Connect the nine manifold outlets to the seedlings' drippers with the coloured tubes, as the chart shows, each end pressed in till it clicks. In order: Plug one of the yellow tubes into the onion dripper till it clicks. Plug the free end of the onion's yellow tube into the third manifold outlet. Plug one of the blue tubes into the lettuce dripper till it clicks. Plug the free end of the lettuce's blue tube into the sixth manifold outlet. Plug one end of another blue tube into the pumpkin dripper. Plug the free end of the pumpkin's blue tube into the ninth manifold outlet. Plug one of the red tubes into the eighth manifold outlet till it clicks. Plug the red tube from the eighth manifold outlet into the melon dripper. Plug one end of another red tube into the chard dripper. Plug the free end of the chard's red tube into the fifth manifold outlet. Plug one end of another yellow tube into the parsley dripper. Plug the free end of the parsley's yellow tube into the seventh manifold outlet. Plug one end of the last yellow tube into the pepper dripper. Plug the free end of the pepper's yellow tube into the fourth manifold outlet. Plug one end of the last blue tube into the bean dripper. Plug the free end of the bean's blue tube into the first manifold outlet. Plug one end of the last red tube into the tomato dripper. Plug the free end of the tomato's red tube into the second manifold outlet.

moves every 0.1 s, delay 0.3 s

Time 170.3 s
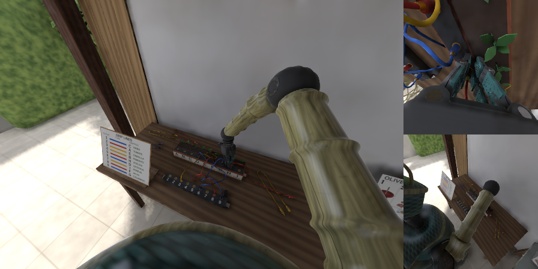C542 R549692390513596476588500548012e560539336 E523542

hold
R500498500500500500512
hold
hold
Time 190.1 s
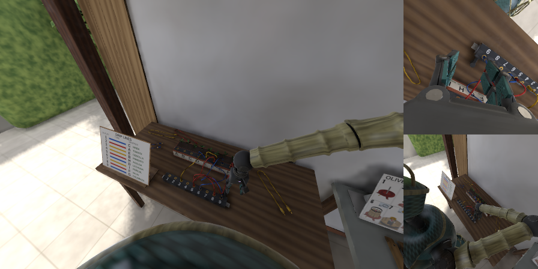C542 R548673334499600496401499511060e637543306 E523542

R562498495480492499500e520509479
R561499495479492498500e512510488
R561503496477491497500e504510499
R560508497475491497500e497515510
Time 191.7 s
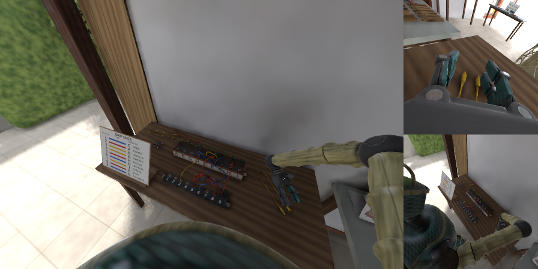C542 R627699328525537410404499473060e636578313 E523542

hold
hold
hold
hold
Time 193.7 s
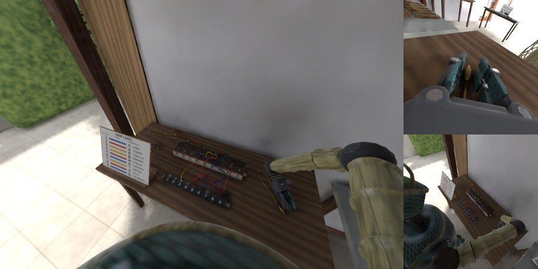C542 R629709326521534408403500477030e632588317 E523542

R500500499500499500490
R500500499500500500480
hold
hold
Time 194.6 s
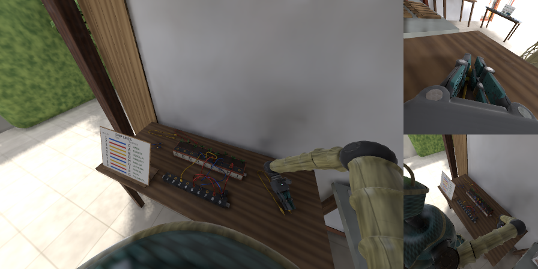C542 R629709326523534409403500476012e631587317 E523542

R493474505506494502500
R489470506508492502500
R486465509510489504500e503452494
R484463510512487505500e504451491
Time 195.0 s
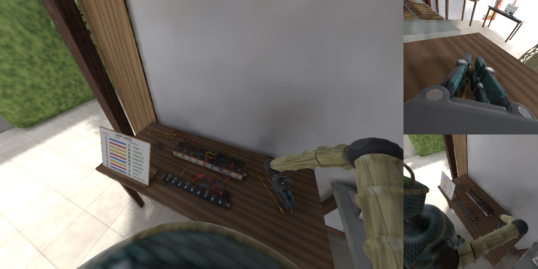C542 R628703326525537411404500473012e633581316 E523542

R483461511514485507500e504449488
R480462512514483508500e504451485
R477466516514483509500
R474472519514483511500
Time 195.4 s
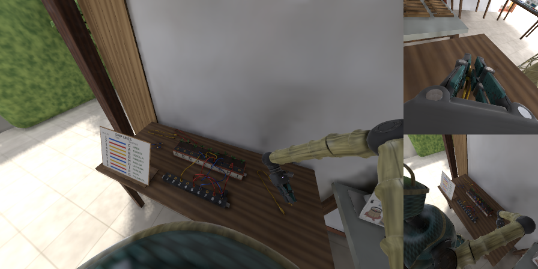C542 R623689329537551422410500457012e634561313 E523542

R471480522513483512500e502474488
R468488525512483512500e503484491
R467493527511483513500e502491494
R466494529511482514500e504494494
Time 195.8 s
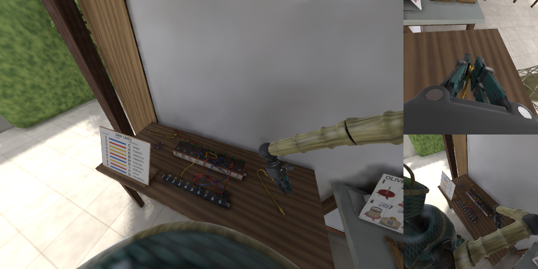C542 R613675336545571447424500435012e635541307 E523542

R465495529510482515500e506498494
R465495529509482515500e508502494
R466495530508483516500e509506494
R466494530507483517500e511508493
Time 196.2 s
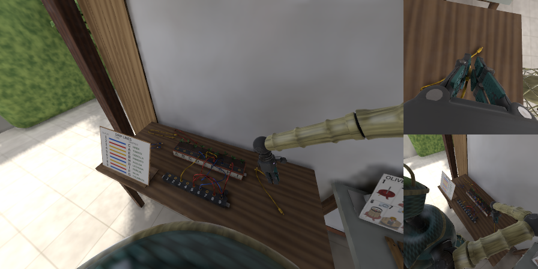C542 R598671348541587471444499417012e636536304 E523542

R467491530506482517500e513511493
R468488529505482518500e513512493
R471486528504483518500e514516493
R473487527503483518500e514520494
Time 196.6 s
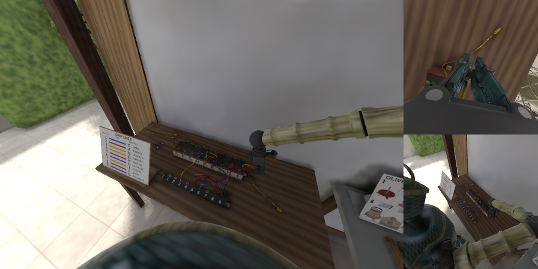C542 R583668361524597491467499405012e639537302 E523542

R479495522501483517500e515527495
R486506517500485516500e516536496
R492518511499487515500
R497527507499488513500
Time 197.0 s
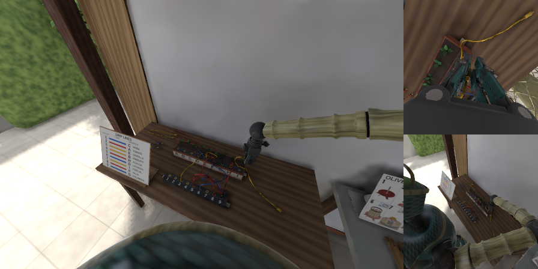C542 R570662373500600500494500400012e644544300 E523542

R499529504499490511500
R501525502499492509500
R501517501499494506500
R500511500499496503500
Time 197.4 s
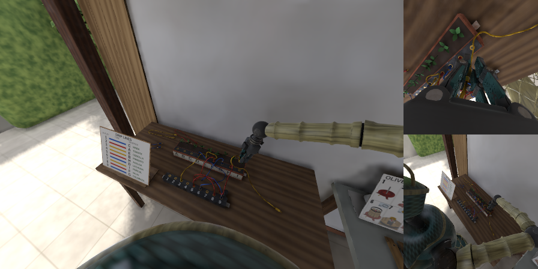C542 R565668378479598496515500401012e649559299 E523542

hold
hold
R500500500
hold
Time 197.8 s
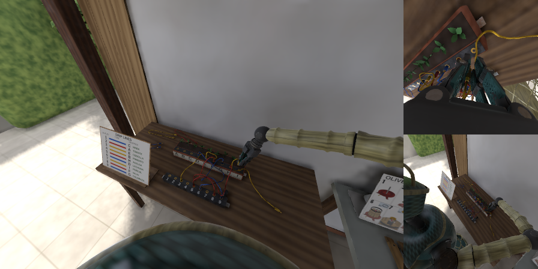C542 R566676379470595492525500403012e650569299 E523542

hold
hold
R503500493e507502492
R507500485500500501500
R510500479
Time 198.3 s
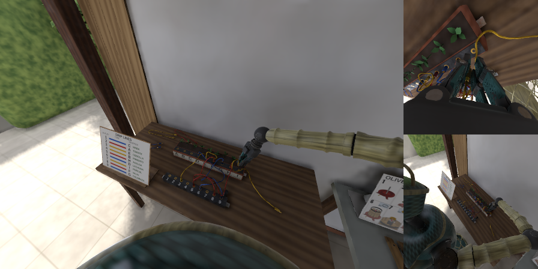C542 R566677379470595492525500403012e650569299 E523542

R512499476
R511501475499500501500
R510503476
R506509484e509507489
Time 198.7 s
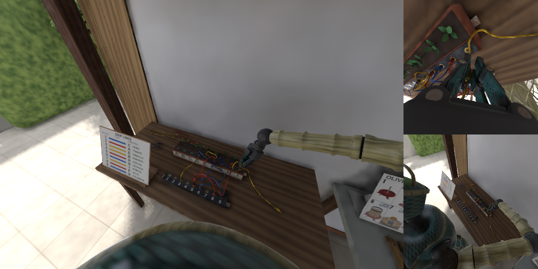C542 R568676373470595492525500403012e654568294 E523542

R502515494
R498514506
R495508515
R495502521
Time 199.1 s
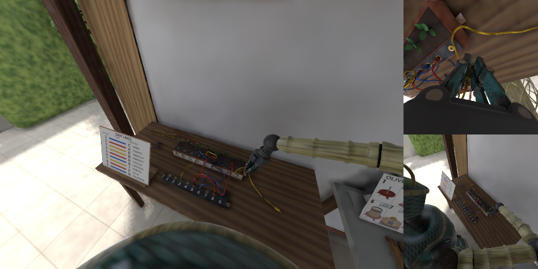C542 R573678364469595492525500403012e660569288 E523542

R495501522
R496500521
R496500519e492505510
R497499515
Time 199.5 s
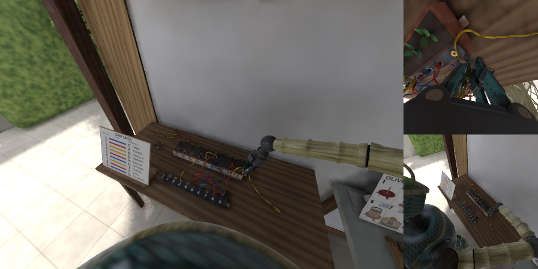C542 R571683369469595491525499403012e657572292 E523542

R498500510
R499500506
hold
hold
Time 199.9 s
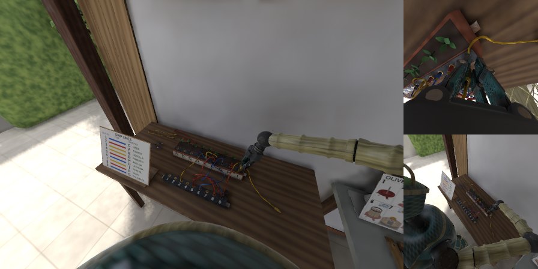C542 R570683377469595491525499403012e653574297 E523542

hold
R500494493
R500489485
R500483476
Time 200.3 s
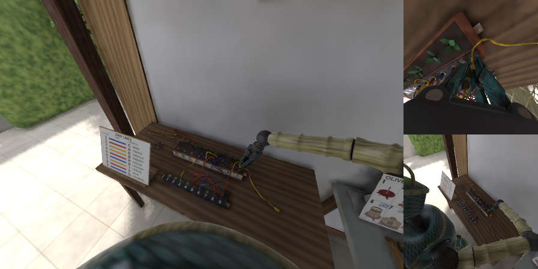C542 R570683379469595491525500403012e652574298 E523542

R499480470e515487480
R499482467e516489478
R499487464e515490478
R499494461
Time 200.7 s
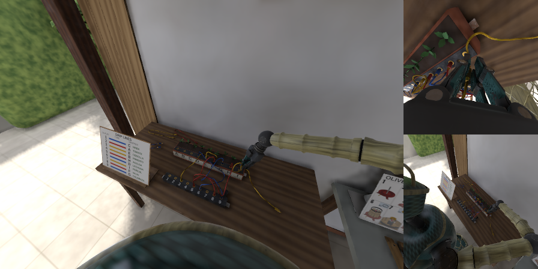C542 R570679373469595492525500403012e655570294 E523542

R499500460
R499505466
R499509478e507504490
R500515499e500511502
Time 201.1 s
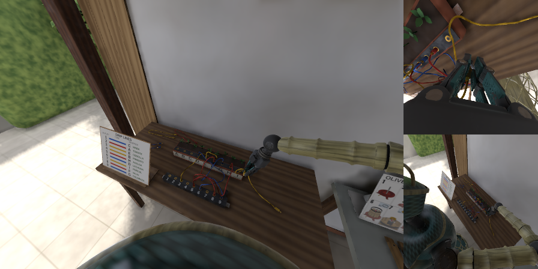C542 R570673357469595492525500403012e662565284 E523542

R501520519e493515514
R501516530e489513519
R500509533e488509519
R499504533
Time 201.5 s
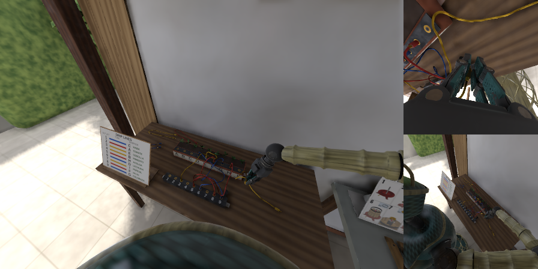C542 R569677349469595492525500403012e664566281 E523542

R499501533
R499501532
R498502529e488508516
R498501523
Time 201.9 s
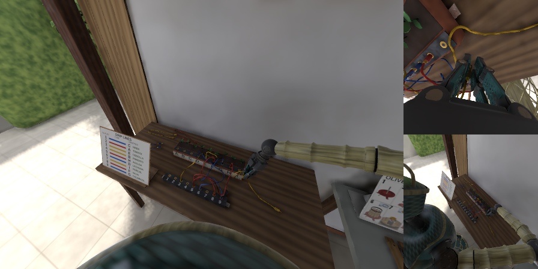C542 R570682362468594491525499403012e659571289 E523542

R499500518
R499500513
R498500509
hold
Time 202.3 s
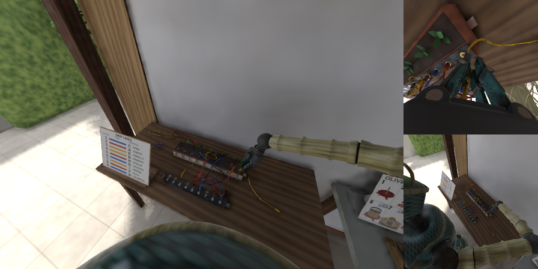C542 R569684374469595491525499403012e654574295 E523542

R499499501
R500499500
hold
R500500500500501500500
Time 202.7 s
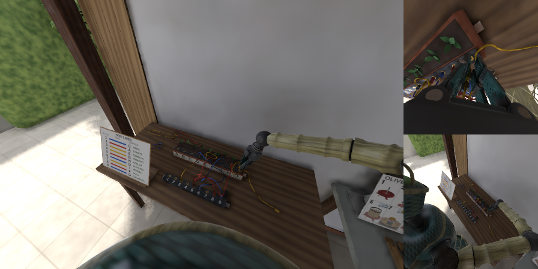C542 R569684378469595491525499403012e652575298 E523542

R499500499500505500500
R499499498500509500500
R500499497500513500500e505498494
R500499498500515500500
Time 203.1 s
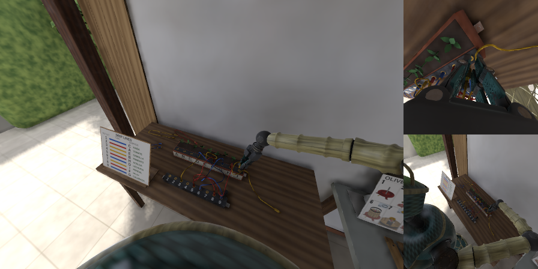C542 R569684379469595492525500403012e652574298 E523542

R500499498500514501500
R499499498500511501500
R499500499500507500500
hold
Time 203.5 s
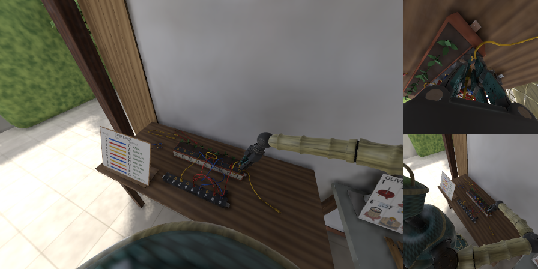C542 R569683378468595497507500400012e654572296 E523542

hold
hold
hold
R500500500
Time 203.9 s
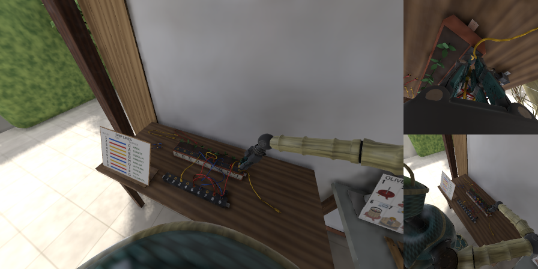C542 R569683377467595501495500400012e654570295 E523542

R501503500
R502507500
R502510500
R502510500
R501509500500500501500
R501508500
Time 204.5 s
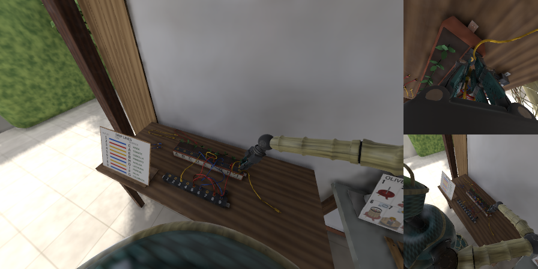C542 R569684377467595501496500400012e654571295 E523542

R501506500
R500504500
R499502500
hold
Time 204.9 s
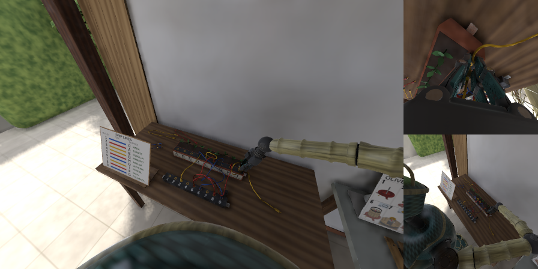C542 R570689377466594501496499400012e654574295 E523542

hold
R500502500500500499500
R500504500e500503500
R500505500500500496500e495499506
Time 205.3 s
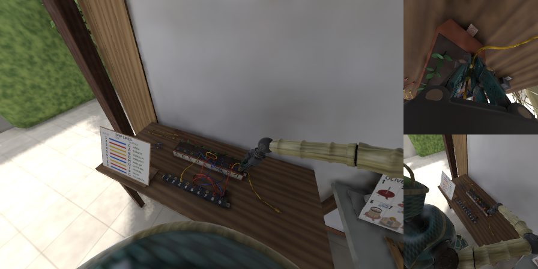C542 R570690377466594501496500400012e654574295 E523542

R500506499500500493500e491493510
R499507500499500492500e488490513
R500509499499500493500
R500511499499500495500
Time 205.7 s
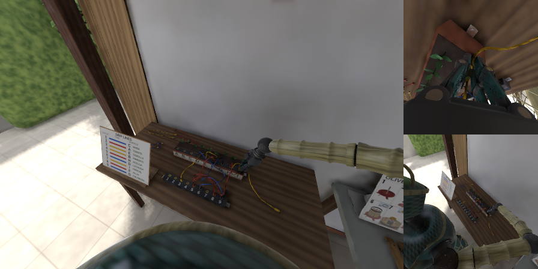C542 R570691377468595501495500400012e654575296 E523542

R501513499
R501512499
hold
hold
